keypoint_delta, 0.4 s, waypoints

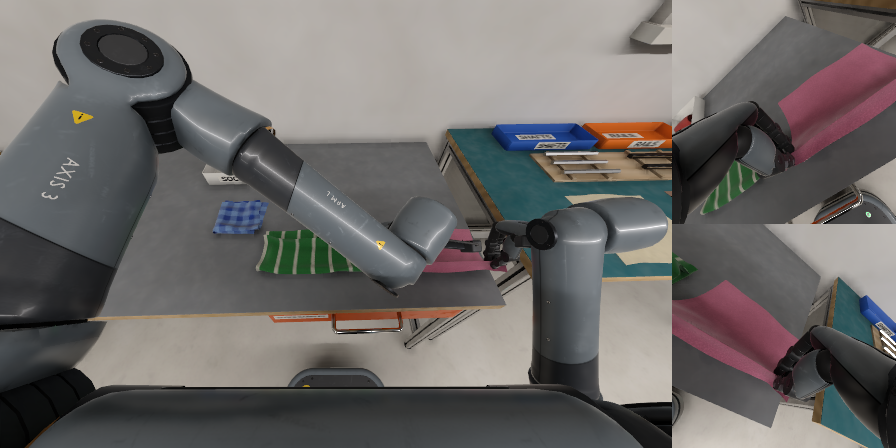R 358 451 251, -1 98 -20, 5 20 98, 0, tips 17 35 124, 24 51 125, 6 51 124, -13 47 121. L 133 457 252, 0 98 -19, 1 -19 -98, 0, tips 17 -34 124, 24 -50 124, 6 -46 124, -13 -47 121. Base. Head 0 52. Camera 1362, 0 79 62, 100 0 0

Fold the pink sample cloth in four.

R498502496502498495501499495t502516495i499491497m500496498r500500500 L499501495500498498500499498t502481493i499510496m500504497r500499500 B500500500 E500500
